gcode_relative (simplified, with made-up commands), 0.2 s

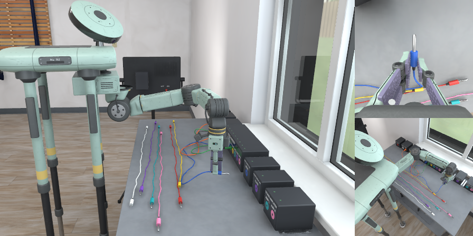R 553 -464 83, 0 -1 -100, -49 -87 0, 13. Base. Camera 155 -1431 597, 24 93 -29, 97 -25 0

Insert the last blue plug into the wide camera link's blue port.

G91 G1 X14.5 Y16.8 Z0.8 A-0.4 B-0.1 C7.8 S0.0
